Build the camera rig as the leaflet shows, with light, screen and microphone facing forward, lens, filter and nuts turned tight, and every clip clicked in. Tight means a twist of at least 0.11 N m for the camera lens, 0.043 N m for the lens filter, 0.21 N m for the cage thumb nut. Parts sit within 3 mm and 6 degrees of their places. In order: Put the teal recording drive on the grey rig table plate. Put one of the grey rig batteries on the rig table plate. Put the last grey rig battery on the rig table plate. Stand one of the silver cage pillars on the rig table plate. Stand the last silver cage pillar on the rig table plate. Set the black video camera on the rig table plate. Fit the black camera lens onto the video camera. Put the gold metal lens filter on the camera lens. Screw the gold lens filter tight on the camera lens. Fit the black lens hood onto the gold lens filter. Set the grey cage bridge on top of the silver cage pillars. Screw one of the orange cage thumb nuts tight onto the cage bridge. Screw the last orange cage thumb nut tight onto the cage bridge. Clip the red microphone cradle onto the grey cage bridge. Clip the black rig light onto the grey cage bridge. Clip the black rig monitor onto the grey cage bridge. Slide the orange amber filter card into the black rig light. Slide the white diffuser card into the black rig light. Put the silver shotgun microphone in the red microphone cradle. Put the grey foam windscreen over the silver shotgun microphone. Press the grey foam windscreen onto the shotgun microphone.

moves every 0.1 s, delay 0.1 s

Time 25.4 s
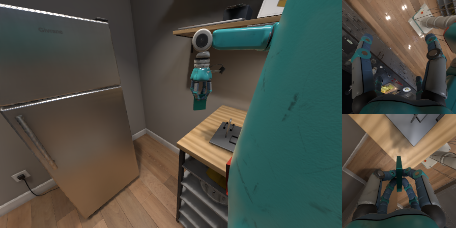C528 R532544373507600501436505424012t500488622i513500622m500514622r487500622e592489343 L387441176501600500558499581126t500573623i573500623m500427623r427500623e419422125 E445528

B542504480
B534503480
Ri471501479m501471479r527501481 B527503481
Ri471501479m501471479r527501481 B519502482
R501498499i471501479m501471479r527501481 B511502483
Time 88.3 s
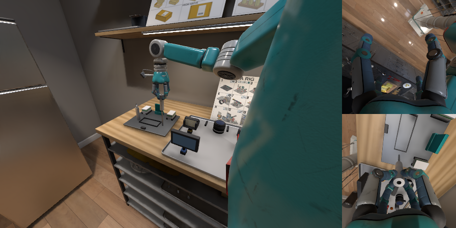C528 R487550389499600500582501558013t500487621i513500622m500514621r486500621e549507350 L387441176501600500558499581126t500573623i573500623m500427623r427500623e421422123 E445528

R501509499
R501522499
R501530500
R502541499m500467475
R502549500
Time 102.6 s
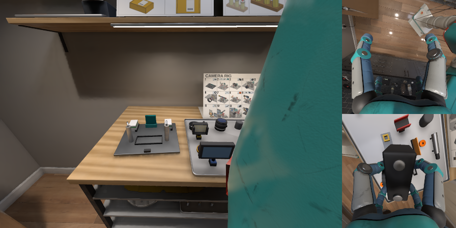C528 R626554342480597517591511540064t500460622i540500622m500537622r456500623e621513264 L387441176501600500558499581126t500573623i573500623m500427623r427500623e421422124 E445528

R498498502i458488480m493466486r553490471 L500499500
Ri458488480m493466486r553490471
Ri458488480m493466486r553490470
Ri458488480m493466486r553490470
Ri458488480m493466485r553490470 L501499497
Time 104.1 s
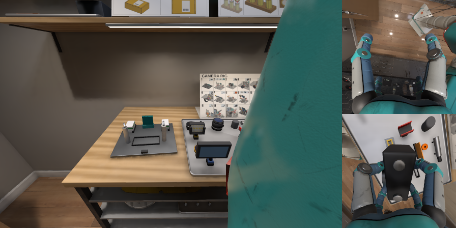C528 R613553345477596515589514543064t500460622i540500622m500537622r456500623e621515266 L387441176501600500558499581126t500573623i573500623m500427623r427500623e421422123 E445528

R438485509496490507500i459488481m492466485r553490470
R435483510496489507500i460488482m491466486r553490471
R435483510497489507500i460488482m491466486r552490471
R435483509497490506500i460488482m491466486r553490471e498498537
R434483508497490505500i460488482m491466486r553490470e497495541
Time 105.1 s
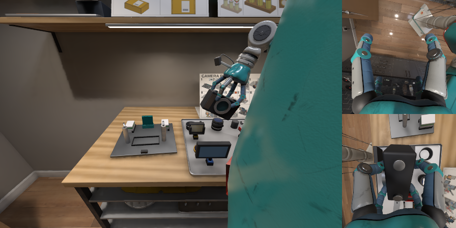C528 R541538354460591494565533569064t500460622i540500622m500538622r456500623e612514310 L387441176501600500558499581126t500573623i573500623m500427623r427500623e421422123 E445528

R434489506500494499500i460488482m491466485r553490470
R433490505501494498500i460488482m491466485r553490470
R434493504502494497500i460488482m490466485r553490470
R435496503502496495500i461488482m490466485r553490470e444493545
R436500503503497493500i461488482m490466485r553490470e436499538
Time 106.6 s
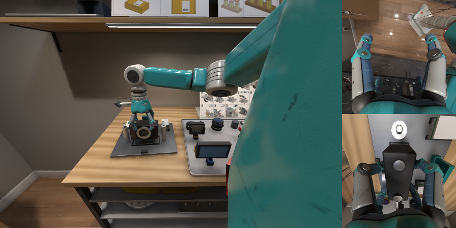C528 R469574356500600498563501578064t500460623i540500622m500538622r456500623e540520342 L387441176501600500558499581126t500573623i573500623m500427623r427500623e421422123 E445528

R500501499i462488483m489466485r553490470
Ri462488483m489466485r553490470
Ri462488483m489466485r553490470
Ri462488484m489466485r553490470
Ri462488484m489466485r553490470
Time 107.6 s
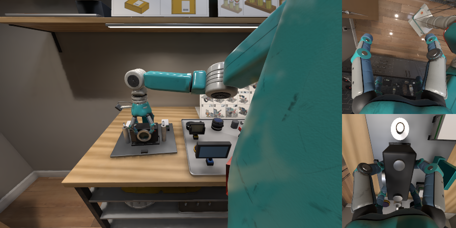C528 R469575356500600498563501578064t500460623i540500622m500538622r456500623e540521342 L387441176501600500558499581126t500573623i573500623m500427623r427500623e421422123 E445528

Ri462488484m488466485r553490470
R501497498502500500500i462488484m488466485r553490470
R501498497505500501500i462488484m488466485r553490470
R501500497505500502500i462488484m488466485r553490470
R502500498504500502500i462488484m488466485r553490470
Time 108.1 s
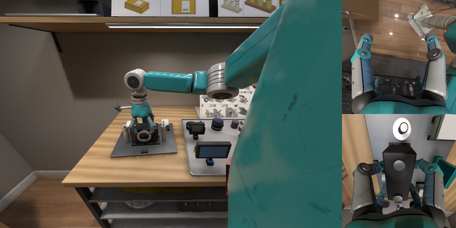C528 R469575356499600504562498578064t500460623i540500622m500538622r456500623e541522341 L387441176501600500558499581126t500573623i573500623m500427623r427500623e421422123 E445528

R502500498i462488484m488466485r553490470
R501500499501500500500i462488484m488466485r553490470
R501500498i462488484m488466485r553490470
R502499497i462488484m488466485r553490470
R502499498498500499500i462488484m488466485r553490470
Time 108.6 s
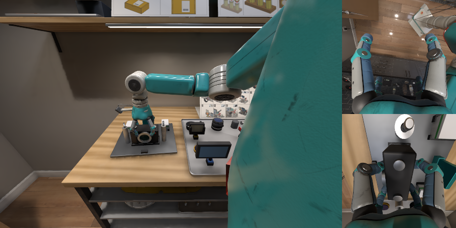C528 R469577355498600506563497578064t500460623i540500622m500538622r456500623e543522341 L387441176501600500558499581126t500573623i573500623m500427623r427500623e421422123 E445528

R501500501496500498500i462488484m488466485r553490470
R499501502496500498500i462488484m488466485r553490470
R499502502496500498500i462488484m488466485r553490470
R499500501497500499500i462488484m488466485r552490471
Ri462488484m488466485r552490470
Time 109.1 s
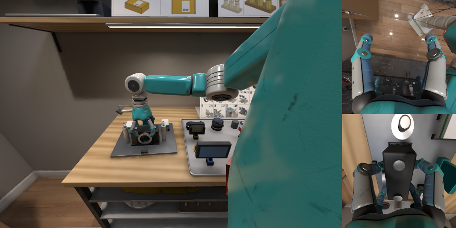C528 R469579356501600499562500578064t500460623i540500622m500538622r456500623e540522341 L387441176501600500558499581126t500573623i573500623m500427623r427500623e421422123 E445528

Ri462488484m488466485r553490470
Ri462488484m488466485r553490470
R501498499t500533487i463491485m491467486r552493472
Rt500516497i483497497m497485497r526495494
Rt500499500i500500501m500500501r500500501
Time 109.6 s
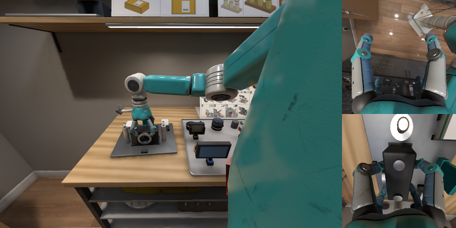C528 R469579356501600499562500578065t500460623i541500622m500538622r456500623e540522341 L387441176501600500558499581126t500573623i573500623m500427623r427500623e421422123 E445528

Rt500498500i501500500m500501500r498500500
Rt500498500i502500500m500502500r498500500
Rt500497500i503500500m500503500r497500500
R501499499t500491500i509500500m500512500r491500500
Rt500489500i511500500m500515500r490500500
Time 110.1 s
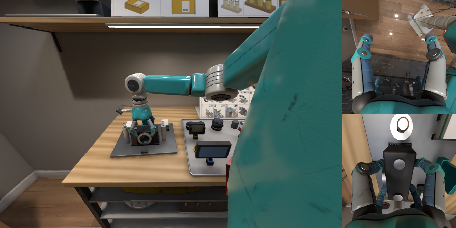C528 R469578356501600499562500578076t500454623i546500623m500544623r451500623e540522341 L387441176501600500558499581126t500573623i573500623m500427623r427500623e421422123 E445528

Rt500493500m500512500r495500500
Ri503500500m500504500r501500500
Rr502500500
R501491500
R501480500m500499500
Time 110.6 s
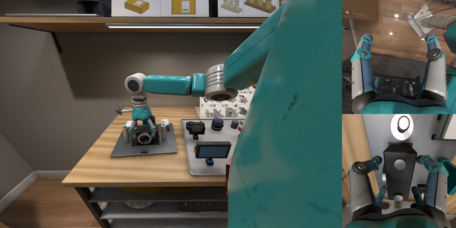C528 R469577356501600499562500578093t500447623i553500623m500554623r447500623e540522341 L387441176501600500558499581126t500573623i573500623m500427623r427500623e421422123 E445528

R503470502498495501500
R506465503494488504500
R515467507492481508500
R525474511492474511500t500501500i498500500m500499500r501500500
R532481514494471514500t500505500i495500500m500495500r505500500
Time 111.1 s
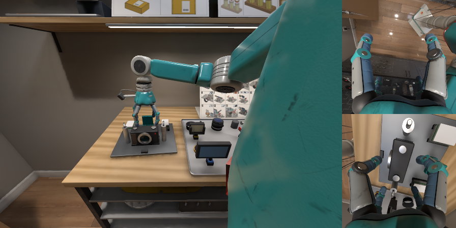C528 R475562359492599489538514591092t500447623i553500623m500553623r447500623e550515346 L387441176501600500558499581126t500573623i573500623m500427623r427500623e421422123 E445528

R535486515496471516500i495500500
R537490515498471516500i496500500m500496500r504500500
R538494515501472516500t500504500i491500500m500492500r508500500
R537497515503474516500t500497500i499500500m500499500r501500500
R537498514504475515500t500502500i493500500m500493500r507500500
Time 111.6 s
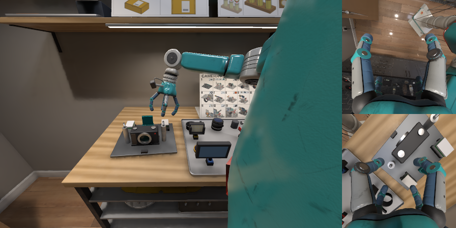C528 R494558367472594478482517597079t500453623i545500623m500546623r454500623e573510345 L387441176501600500558499581126t500573623i573500623m500427623r427500623e421422123 E445528

R537499514505475514500t500499500i503500500m500502500r498500500
R536500513506475514500t500501500
R536501513507475514500
R536502513508475513500
R536503512508476513500
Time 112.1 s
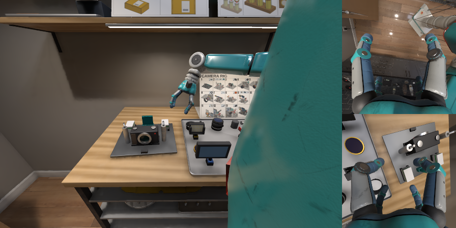C528 R514558374460588473439496579081t500452623i547500623m500547623r453500623e588507339 L387441176501600500558499581126t500573623i573500623m500427623r427500623e421422123 E445528

R535503511509476512500
R535503511510475512500
R535504512510475511500
R535505511510475511500
R535505511511474511500
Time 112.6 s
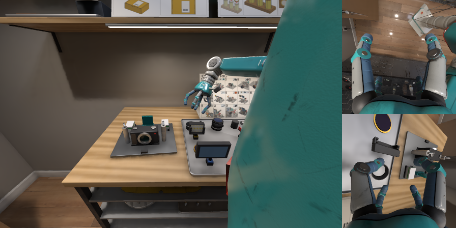C528 R533561380454583469415468541081t500452623i548500623m500547623r453500623e594507335 L387441176501600500558499581126t500573623i573500623m500427623r427500623e421422123 E445528

R534505510511474510500
R534506510511474509500
R534506510512474509500
R533507510512474508500
R533508509513473507500
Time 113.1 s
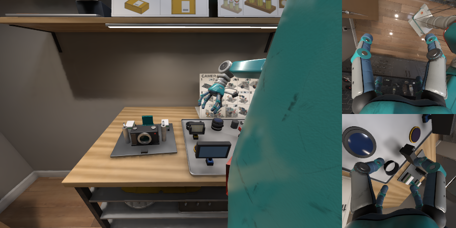C528 R551565385456582464414450490081t500452623i548500623m500547623r453500623e593507336 L387441176501600500558499581126t500573623i573500623m500427623r427500623e421422123 E445528

R532508509513473507500
R531509508513473507500
R530510507512474506500
R524512504510479504500
R516514501507487502500
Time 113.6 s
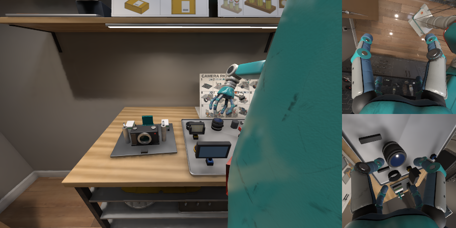C528 R567571389463586464436448443081t500452623i548500623m500547623r453500623e590506338 L387441176501600500558499581126t500573623i573500623m500427623r427500623e421422123 E445528

R509512499503493500500
R504505499501497500500
hold
hold
hold
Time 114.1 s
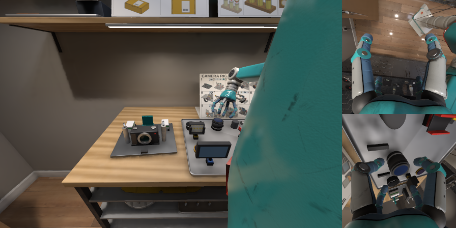C528 R570574389465586464440450437081t500452623i548500623m500547623r453500623e589507339 L387441176501600500558499581126t500573623i573500623m500427623r427500623e421422123 E445528

hold
hold
R500499501
hold
hold
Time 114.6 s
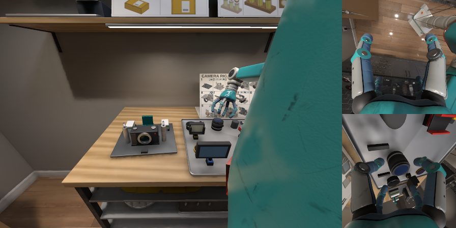C528 R569574389465586464440450437081t500452623i548500623m500547623r453500623e588507339 L387441176501600500558499581126t500573623i573500623m500427623r427500623e421422123 E445528

hold
R496509495500501500500t500505500i495500500m500495500r505500500
R491519490t500509500i487500499m500487499r513500499
R490523489t500503500i497500500m500497500r503500500
R492520491t500510499i487500498m500487498r513500498
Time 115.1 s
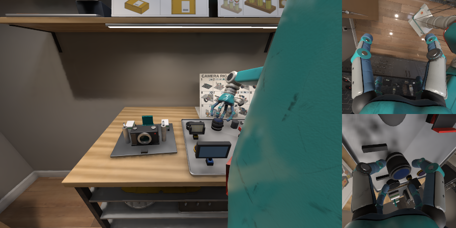C528 R566581386465587464440450438067t500458623i540500623m500540623r460500623e588511337 L387441176501600500558499581126t500573623i573500623m500427623r427500623e421422123 E445528

R495513494t500499500i503500500m500503500r497500500
R498506496
Ri506500501
R500500499
R500499500
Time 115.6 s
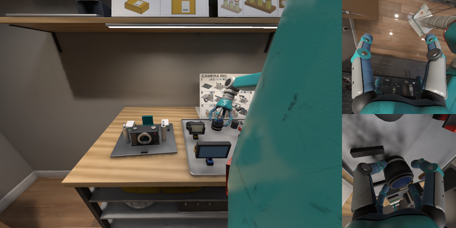C528 R565585384465587464440450438070t500458623i542500623m500542623r458500623e588513336 L387441176501600500558499581126t500573623i573500623m500427623r427500623e421422123 E445528

Rt500509500i491500500m500491500r509500500
Rt500512500i488500500m500488500r512500500
Rt500512500i488500500m500488500r512500500
Rt500504498i493500498m500492498r507500498
Rt500505498i493500498m500490497r505500498
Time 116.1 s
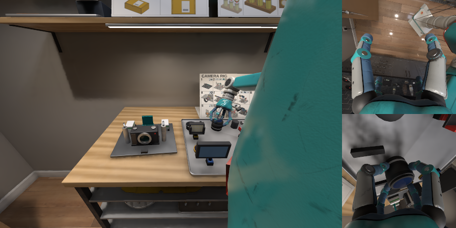C528 R565585385465587464440450438059t500464624i534500624m500537624r467500623e588513336 L387441176501600500558499581126t500573623i573500623m500427623r427500623e421422123 E445528

Rt500506498i492500497m500489497r506500498
Rt500507498i491500497m500488497r507500498
Rt500508498i490500497m500487497r509500498
Rt500509497i489500497m500486496r510500497
R500493500t500510497i487500496m500484495r511500496
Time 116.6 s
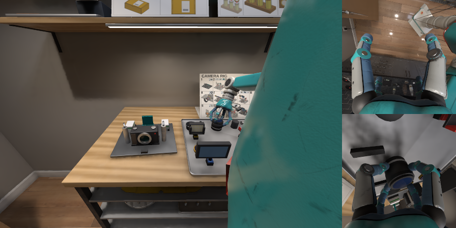C528 R565585384465587464440450438058t500465623i534500623m500536623r467500622e588513336 L387441176501600500558499581126t500573623i573500623m500427623r427500623e421422123 E445528

R500483500t500511497i486500496m500483495r512500496
R499470498501499500500i485500495m500482495r513500496e520484497
R495457496501498500500t500512497i483500495m500481494r515500496
R489453492505490502500t500513496i482500494m500479493r516500495
R481459487510478504500t500514496i481500494m500478493r517500495
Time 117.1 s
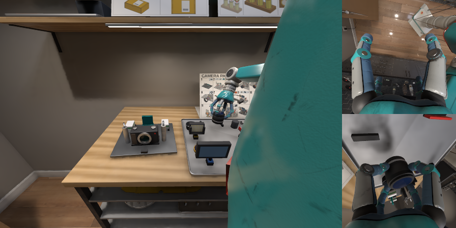C528 R562568383467588466444452432057t500465623i534500622m500535623r468500622e598505333 L387441176501600500558499581126t500573623i573500623m500427623r427500623e421422123 E445528

R475468483515471506500t500515495i479500493m500477492r518500494
R472476481518468507500t500516495i478500492m500476491r519500493
R470482479520468507500t500517495i477500492m500474491r521500493
R469487477522469507500t500517494i476500491m500473490r522500492
R467490475523470508500t500518494i475500490m500472489r523500491
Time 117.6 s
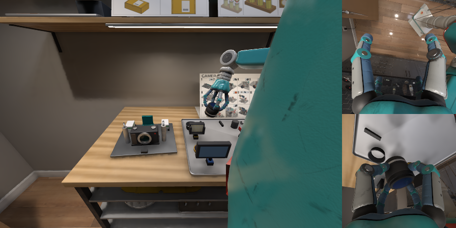C528 R547557373473594481498480402056t500466622i533500622m500535622r468500622e607500327 L387441176501600500558499581126t500573623i573500623m500427623r427500623e421422123 E445528

R465493474525472509500t500519493i473500489m500471488r524500490
R464496473526475510500t500520493i472500489m500470488r525500490
R462498471527477510500i471500488m500468487r526500489
R461501470526481509500t500521492i470500487m500467486r528500488
R462503470525485508500t500522492i469500486m500466485r529500487
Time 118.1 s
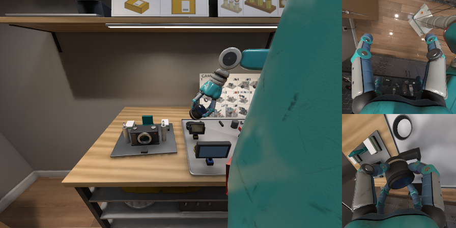C528 R527556359460591513541530414056t500466622i533500622m500535622r468500622e612505318 L387441176501600500558499581126t500573623i573500623m500427623r427500623e421422124 E445528

R463504471524488508500t500523491i468500485m500465484r530500486e496529482
R466505474522492506500t500524490i467501484m500464483r531501485e491537480
R468506475521495505500i466501483m500463482e485540479
R469507477520498503500t500525490i465501482m500462481r533501484e480542477
R470508478518500502500t500526489i464501481m501461480r534501483e475543475
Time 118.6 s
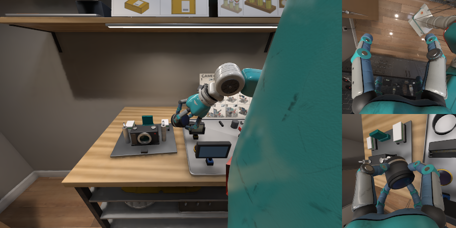C528 R508559346449575542547565440055t500466622i533500622m500535622r469500622e606524308 L387441176501600500558499581126t500573623i573500623m500427623r427500623e421422123 E445528

R471508479518502501500i463501481m501460479r535501482e471542472
R471509480517504499500t500527488i462501480m501459478r535501481e466541470
R472510481517506497500t500528487i461501478m501458477r536501480
R471512480517508494500i460501478m501457476r537501479
R471512481517511492500t500529486i460501476m501457474r538501478
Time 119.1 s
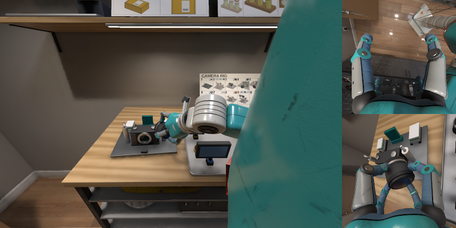C528 R492565336457560567546579459055t500467622i533500622m500535622r469500622e586545292 L387441176501600500558499581126t500573623i573500623m500427623r427500623e421422123 E445528

R470514482517513489500
R469516483517516485500
R469516486516518481500i460501477m501457475r538501478
R472516490514519478500i460501476m501457475r538501478
R477516496511519477500i460501477r538501478
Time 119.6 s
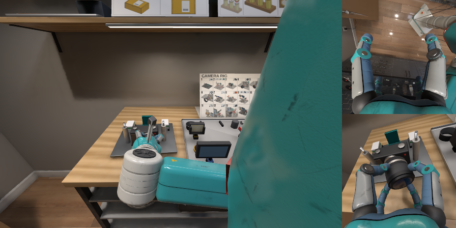C528 R476574328498544590559573466055t500467622i533500622m500535622r469500622e550555280 L387441176501600500558499581126t500573623i573500623m500427623r427500623e421422123 E445528

R482515503507518478500i460501477m501457476r538501478
R488514509504515481500i460502477m501457476r538502478
R493512514502510487500i460502477m501457476r538502478
R497508513501505493500i460502476m501457475r538502478
R500503507500502497500i460502477m501457475r538502478
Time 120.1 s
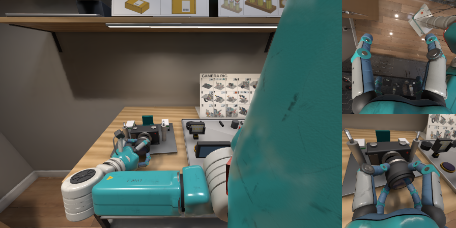C528 R471581332530532590569558456055t500467622i533500622m500535622r469500622e526551281 L387441176501600500558499581126t500573623i573500623m500427623r427500623e421422123 E445528

Ri460502477m501457475r538502478
Ri460502477m501457476r538502478
Ri460502477m501457476r538502478
R501500501500499500500i460502477m501457475r538502478
R501502502i460502477m501457475r538502478
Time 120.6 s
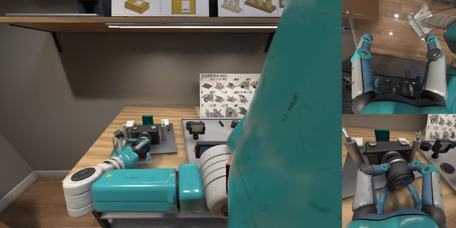C528 R471582333530532590570557456055t500467622i533500622m500535622r469500622e526551282 L387441176501600500558499581126t500573623i573500623m500427623r427500623e421422123 E445528

R501502503501498500500i460502477m501457475r538502478
R500502504i460502476m501457475r538502478
R500501504i460502476m501457475r538502478
R500499505i460502476m501457475r538502478
R500498505t500528487i460503476m501457475r538503478
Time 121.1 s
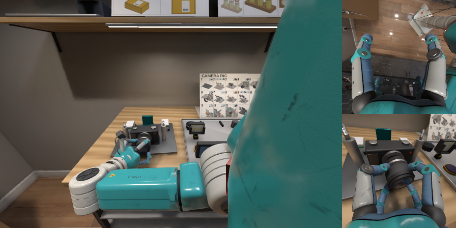C528 R470583336529531590570557458055t500467622i533500622m500535622r469500622e526551283 L387441176501600500558499581126t500573623i573500623m500427623r427500623e421422123 E445528

R500498505i460503476m501457475r538503478
R500498504i460503477m501457475r538503478
Ri460503477m501457475r538503478
Ri460503477m501457475r538503478
Ri460503476m501457475r538503478
Ri460503476m501457475r538503478
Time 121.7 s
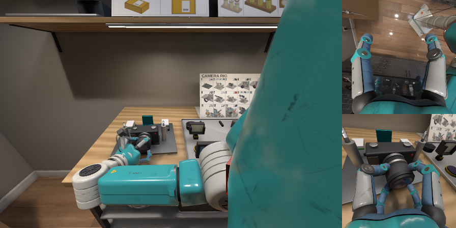C528 R470583337529531591570557458055t500467622i533500622m500535622r469500622e526551284 L387441176501600500558499581126t500573623i573500623m500427623r427500623e421422123 E445528

R501499500500500504500i460503476m501457475r538503478
R501498500499500509500i460503476m501457475r538503478
R502498501498500517500i460503476m501457475r538503478
R503498501498500525500i460503476m501457475r538503478
R503498501497500532500i459503476m501457475r538503478
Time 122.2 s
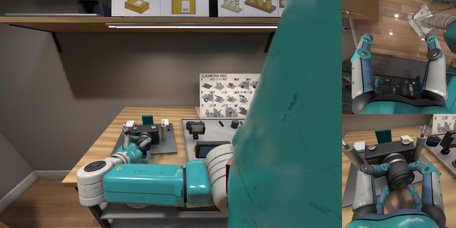C528 R471583338520539590554572457055t500467622i533500622m500535622r469500622e532552283 L387441176501600500558499581126t500573623i573500623m500427623r427500623e421422124 E445528

R504498501496500538500i459503476m501457475r538503478
R504498501496500541500i459503476m501457475r538503478
R505499501497500541500i459503476m501457475r538503478
R505500501497500540500i459503476m501457475r538503478
R504500501496500539500i459503476m501457475r538503478
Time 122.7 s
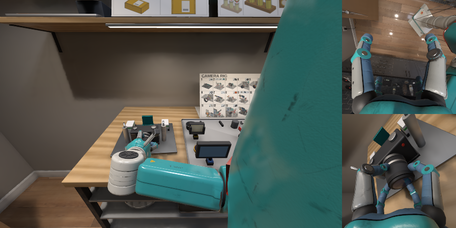C528 R471582338486547587493588452055t500467622i533500622m500535622r469500622e551555279 L387441176501600500558499581126t500573623i573500623m500427623r427500623e421422124 E445528

R504500501496500534500i459503476m501457475r538503478
R503501500498500527500i459503476m501457475r538503478
R502501500498500519500i459503476m501457475r538503478
R502501500498500513500i459503476m502457475r538503478
R501501500499500509500i459503476m502457475r538503478
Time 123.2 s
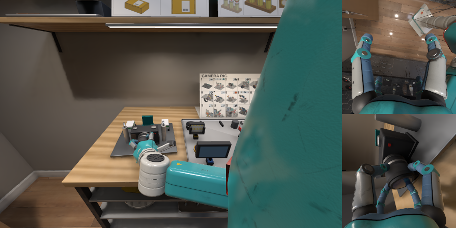C528 R472582338466539586455573449055t500467622i533500622m500535622r469500622e561554277 L387441176501600500558499581126t500573623i573500623m500427623r427500623e421422124 E445528

R501501500499500507500i459503476m502457475r538504478
R501500500499500505500i459503476m502457475r538504478
R501500500500500503500t500528488i459503476m502457475r538504478
R501500500500500502500i459504476m502457475r538504478
R501500500499500502500i459504476m502457475r538504478
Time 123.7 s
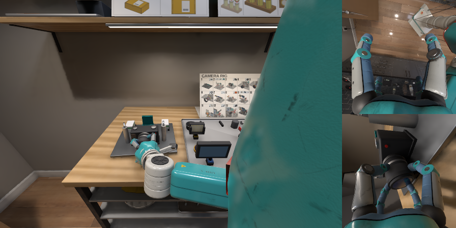C528 R472582338462536585449569449055t500467622i533500622m500535622r469500622e563554277 L387441176501600500558499581126t500573623i573500623m500427623r427500623e421422124 E445528

R501500500499500502500i459504476m502457475r538504478
Ri459504476m502457475r538504478
R501500500500500502500i459504476m502457475r538504478
Ri459504476m502457475r538504478
R501500500499500502500i459504476m502457475r538504478
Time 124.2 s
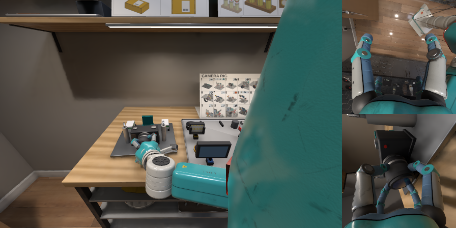C528 R472582338461535585447567448055t500467622i533500622m500535622r469500622e563554277 L387441176501600500558499581126t500573623i573500623m500427623r427500623e421422124 E445528

R501500500499501502500i459504476m502457475r538504478
R500499500500500500500i459504476m502457475r538504478
Rt500527488i459504476m502457475r538504478
R501499500500500500500i459504476m502457475r537504478
Ri459504476m502457475r537504478
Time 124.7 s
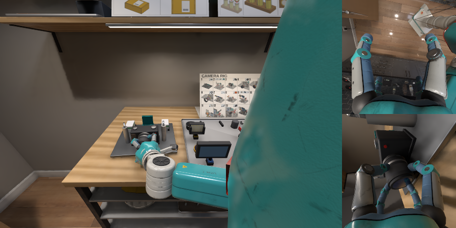C528 R472582338461535585447567448055t500467622i533500622m500535622r469500622e563554277 L387441176501600500558499581126t500573623i573500623m500427623r427500623e421422123 E445528

Ri459504476m502457475r537504478
Rt500521492i467502484m501465484r530502486
Rt500507498i488501497m501487497r511501497
Rt500499500i501500500m500501500r499500500
Rt500498500i502500500m500502500r498500500
